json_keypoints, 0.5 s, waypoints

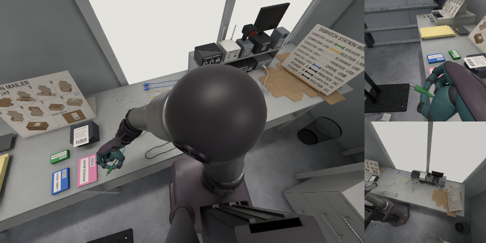R 124 406 221, -62 11 -77, 17 98 0, 0, tips 19 36 106, 19 56 108, 7 45 62, -10 43 56, -22 42 51. Base. Head -6 61. Camera 6 148 753, 48 -6 -87, -11 -99 0
{"arm": {"points": [198.5, 392.7, 313.8, 121.9, 395.8, 221.0, 125.4, 415.5, 220.9], "thumb": [18.8, 35.7, 106.0], "index": [19.0, 55.6, 108.1], "middle": [6.6, 45.3, 62.4], "ring": [-9.9, 43.3, 55.9], "little": [-21.7, 41.9, 51.1]}, "base": [0.0, 0.0, 0.000], "head": [-0.111, 1.061]}

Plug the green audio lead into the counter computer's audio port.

{"arm": {"points": [197.7, 392.6, 314.6, 121.0, 395.8, 221.8, 124.5, 415.5, 221.8], "thumb": [19.8, 42.5, 103.0], "index": [19.9, 49.6, 105.0], "middle": [6.6, 45.4, 63.2], "ring": [-10.1, 43.2, 55.9], "little": [-21.3, 41.9, 51.2]}, "base": [-0.1, -0.1, 0.000]}
